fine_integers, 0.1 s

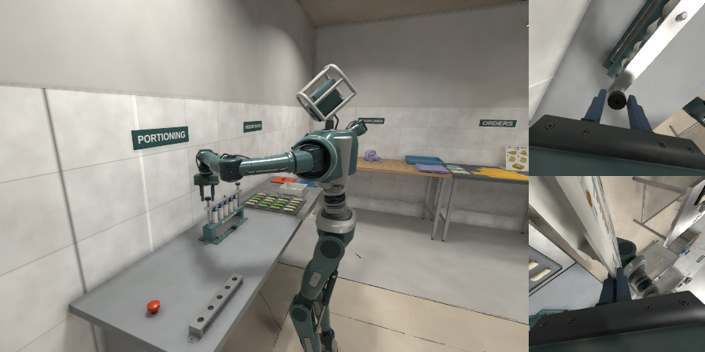R 108 -409 252, -40 61 -68, -87 -1 50, 2. L 546 230 227, -1 1 -100, -90 -43 0, 37. Base. Camera -157 1169 638, 38 -89 -25, -92 -40 1
10849,-40865,25222,-17982,21414,12079,246,54559,22970,22733,-26488,16809,140,3727,0,0,0

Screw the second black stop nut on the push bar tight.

10841,-40871,25278,-17975,21429,12110,29,54556,22997,22768,-25392,18390,148,2694,1,-2,0
